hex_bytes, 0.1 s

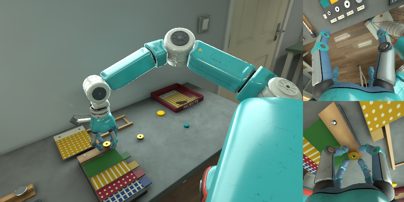R -177 465 521, -1 100 0, 60 1 80, 39, tips 0 -26 123, 26 0 123, 0 26 123, -26 0 123. L -304 199 90, 0 100 0, 48 0 88, 126, tips 0 73 123, 73 0 123, 0 -73 123, -73 0 123. Base. Camera 519, -2 50 87, 100 4 0

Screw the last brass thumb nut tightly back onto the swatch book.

8018047AF8007FC7C7B09800800800800800800800800800800800800800800800800800800000800800800800800800800800800800800800800800800
